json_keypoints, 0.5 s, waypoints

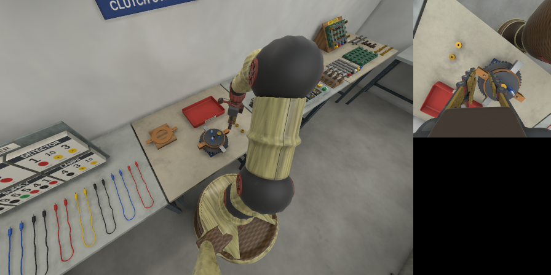R 397 -272 179, -1 -1 -100, -60 80 0, 33. Camera 33 150 880, 44 -29 -85, -55 -83 0
{"arm": {"points": [398.0, -270.6, 299.2, 412.9, -292.8, 179.3, 381.3, -250.5, 179.1]}}

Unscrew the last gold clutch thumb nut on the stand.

{"arm": {"points": [403.2, -190.4, 286.9, 402.1, -217.0, 167.0, 402.8, -164.1, 166.9]}}
